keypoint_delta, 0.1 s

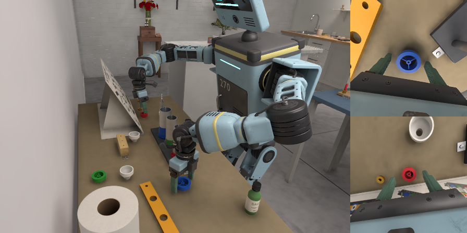R -155 568 1230, 14 99 5, 35 0 -94, 72. L 54 603 670, 0 100 0, 64 0 77, 88. Base. Camera 1513, 2 45 89, 100 -4 0

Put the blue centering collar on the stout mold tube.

R500500500 L500500500478500473522499527 B500500500
